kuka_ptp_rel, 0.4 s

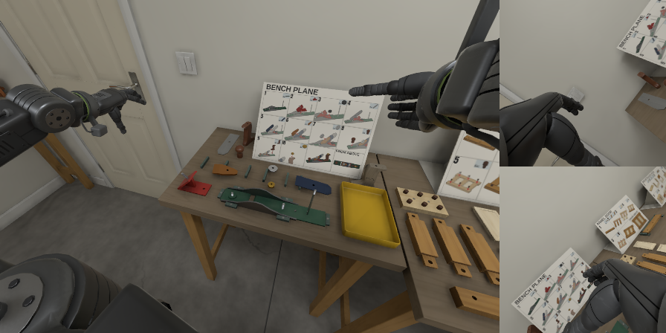R joints 138 34 -101 123 -109 69 -6, 482 3 1254, 52 75 -40, 71 -65 -28, 81, tips 13 -10 103, 18 89 104, 3 90 105, -11 90 102, -24 88 86. L joints 92 116 -81 115 73 -34 10, 417 570 1114, 49 25 -84, -86 -3 -51, 81, tips 13 11 103, 20 -89 104, 5 -89 105, -8 -33 56, -18 -33 50. Torso joints 700. Base. Camera 126 41 1377, 66 35 -67, 47 -88 0

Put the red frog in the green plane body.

R: PTP_REL {A1 -0.01, A2 0.04, A3 -0.02, A4 0.15, A5 -0.09, A6 0.02, A7 0.13}
L: PTP_REL {A1 6.56, A2 -4.76, A3 -10.84, A4 -8.18, A5 23.04, A6 -10.55, A7 -3.20}
